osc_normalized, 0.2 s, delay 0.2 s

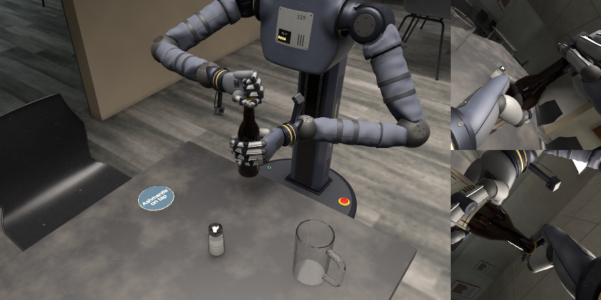R 526 131 280, 77 63 14, -64 77 5, 0, tips 13 40 121, 18 47 123, 6 44 66, -10 40 59, -21 39 54. L 528 82 148, 57 -82 -1, -82 -57 -7, 15, tips 13 -28 122, 21 -62 123, 4 -53 124, -12 -57 120, -28 -75 108. Camera 1232 648 787, -61 -52 -59, -63 77 -3

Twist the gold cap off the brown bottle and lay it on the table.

[-0.014, 0.009, 0.000, -0.003, 0.007, 0.133, 0.99, 0.000, 0.000, 0.000, 0.000, -0.007, -0.004, 0.000, 0.001, -0.008, 0.000, 0.000, 0.000, -0.004, 0.007, -0.006, -0.036, -0.013, 0.002, 0.011, 0.001, -0.240, 1.00, 0.000, 0.000, 0.000, 0.000, 0.000, 0.000, 0.000, 0.000, 0.000, 0.000, 0.000, 0.000, 0.000, 0.000, 0.000]
